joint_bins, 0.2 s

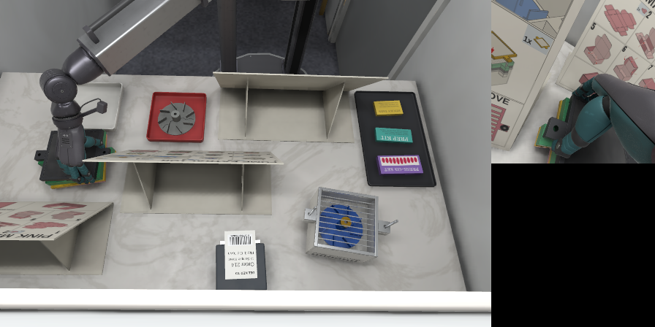R joints 48 83 281 28 -60 -43, 664 -539 64, -3 13 -99, 98 -19 -5, 85, tips 16 -5 123, 21 95 122, 4 97 123, -13 101 120, -28 95 101. Torso joints 704. Base. Camera 1035 -163 902, -40 4 -92, 4 100 3

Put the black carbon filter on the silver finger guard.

128 128 128 128 128 126 193 128 124 129 128 128 128 128 124 127 128 128 128 128 126 129 128 128 128 128
